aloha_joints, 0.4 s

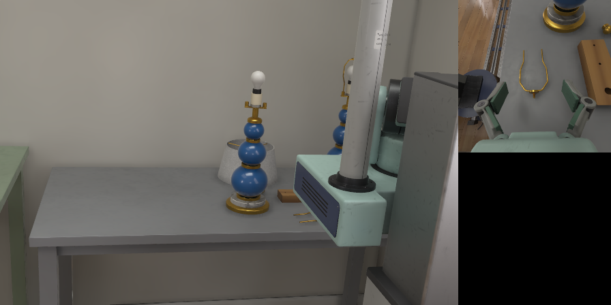R joints 25 67 95 95 42 -94 57, 584 -80 793, -4 75 -66, 100 3 -3, 93. Torso joints 706. Base. Camera -983 609 1412, 94 -20 -29, -18 -98 7
[0.433, 1.172, 0.095, 0.095, 0.729, -1.641, 0.988, 0.97, 0.706, 0.000, 0.000, 0.000]

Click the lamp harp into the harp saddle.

[0.446, 1.141, 0.099, 0.099, 0.742, -1.636, 0.928, 0.97, 0.706, 0.000, 0.000, 0.000]
